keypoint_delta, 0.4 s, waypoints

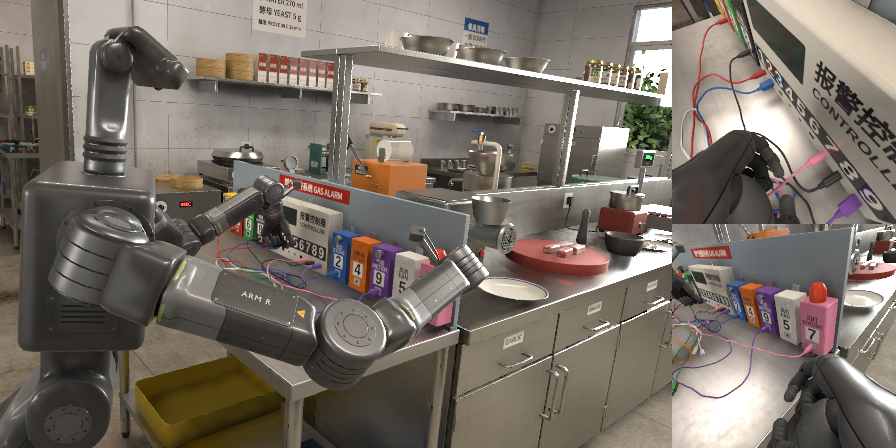R 155 393 1024, -60 74 29, 44 1 90, 10, tips 18 29 106, 17 65 108, 7 43 74, -10 40 66, -21 40 59. L -116 433 1579, 52 85 -10, 44 -37 -82, 10, tips 17 -29 106, 18 -65 108, 6 -44 74, -10 -40 66, -22 -39 60. Base. Camera 526, 1 21 98, 100 -6 0

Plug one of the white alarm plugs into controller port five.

R500500500499500496503500504t499500500i500500500m500500500r500500500l500500500 L503505479478497454507491453t500500500i500500500m500500500r500500500l500500499 B500500500
